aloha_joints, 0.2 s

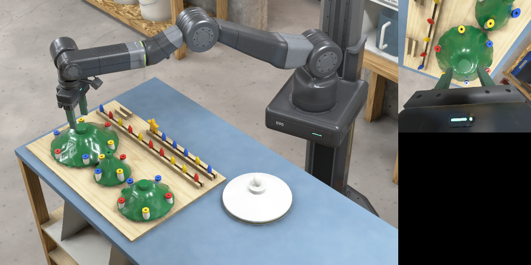R joints 40 72 14 0 95 39, 601 -534 117, 0 1 -100, 98 19 0, 60. Torso joints 479. Base. Camera 1756 582 1298, -67 -41 -63, -49 87 -4
[0.693, 1.250, 0.236, 0.003, 1.659, 0.684, 0.54, 0.479, 0.000, 0.000, 0.000]

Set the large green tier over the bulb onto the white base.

[0.691, 1.251, 0.250, 0.001, 1.641, 0.687, 0.54, 0.479, 0.000, 0.000, 0.000]
